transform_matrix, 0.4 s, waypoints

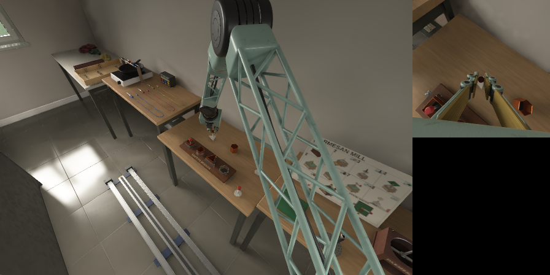R 922 401 97, 44 1 -90, 0 -100 -1, 18. Base. Head 14 45. Camera 60 231 889, 69 18 -70, 25 -97 0
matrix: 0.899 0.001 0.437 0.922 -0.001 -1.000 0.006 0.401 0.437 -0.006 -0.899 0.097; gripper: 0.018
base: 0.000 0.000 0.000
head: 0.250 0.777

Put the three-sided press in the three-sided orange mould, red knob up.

matrix: 0.892 0.147 0.427 0.771 0.133 -0.989 0.062 0.372 0.432 0.001 -0.902 0.148; gripper: 0.012
